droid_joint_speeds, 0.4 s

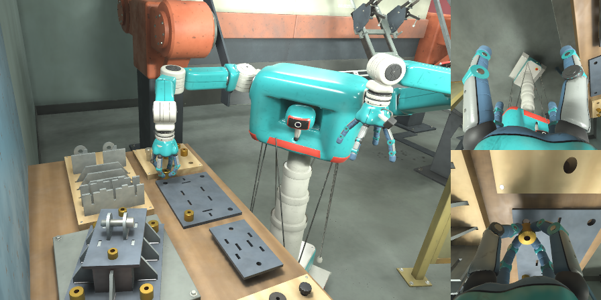R joints 82 54 -77 77 -86 84 117, 553 -285 33, -1 0 -100, -22 98 0, 21, tips 0 -16 122, 19 0 123, 0 18 122, -16 0 123. L joints 109 77 -80 105 -64 97 40, 420 288 242, 0 0 -100, 98 -22 0, 126, tips 0 73 123, 73 0 123, 0 -73 123, -73 0 123. Torso joints 402. Base. Camera 1362 377 616, -79 -43 -43, -51 86 7

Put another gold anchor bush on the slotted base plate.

[-0.01, -0.01, 0.00, -0.02, -0.01, -0.01, -0.01, 0.95, 0.000, 0.000, 0.000, 0.000, 0.000, 0.000, 0.000, 0.000, 0.000, 0.000, 0.000, 0.000, 0.00, 0.00, 0.00, 0.00, 0.00, 0.00, 0.00, 0.00, 0.000, 0.000, 0.000, 0.000, 0.000, 0.000, 0.000, 0.000, 0.000, 0.000, 0.000, 0.000, 0.000, 0.000, 0.000, 0.000]
